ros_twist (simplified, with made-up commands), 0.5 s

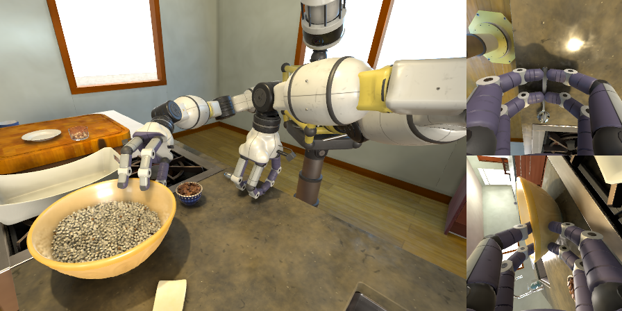R 784 525 101, 14 92 -37, -8 -36 -93, 27, tips 29 -30 234, 29 22 234, -29 20 234, -29 -26 234. L 423 408 1, 6 -7 -100, 72 70 0, 5, tips 29 16 211, 29 -14 211, -29 -12 210, -29 13 210. Camera 591 1095 466, -11 -90 -43, -99 11 3

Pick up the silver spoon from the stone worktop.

right_twist: {linear: {x: 0.000, y: 0.000, z: 0.000}, angular: {x: 0.00, y: 0.00, z: 0.00}}
right_gripper: {position: 0.012}
right_thumb: {thumb_x: 0.000, thumb_y: 0.000, thumb_z: 0.000}
right_index: {index_x: 0.000, index_y: 0.000, index_z: 0.000}
right_middle: {middle_x: 0.000, middle_y: 0.000, middle_z: 0.000}
right_ring: {ring_x: 0.000, ring_y: 0.000, ring_z: 0.000}
left_twist: {linear: {x: 0.004, y: 0.000, z: 0.071}, angular: {x: 0.01, y: 0.02, z: 0.12}}
left_gripper: {position: 0.000}
left_thumb: {thumb_x: 0.000, thumb_y: -0.005, thumb_z: -0.003}
left_index: {index_x: 0.000, index_y: 0.007, index_z: -0.004}
left_middle: {middle_x: 0.000, middle_y: 0.009, middle_z: -0.005}
left_ring: {ring_x: 0.000, ring_y: -0.007, ring_z: -0.005}
